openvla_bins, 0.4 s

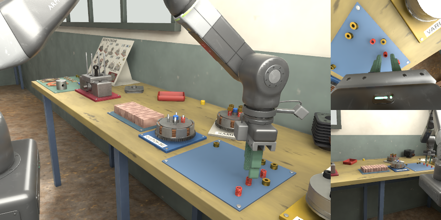R 199 137 613, -2 95 31, 1 31 -95, 26. Base. Camera 360, 2 -95 -31

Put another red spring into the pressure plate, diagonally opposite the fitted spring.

128 132 131 128 128 128 60 128 128 128
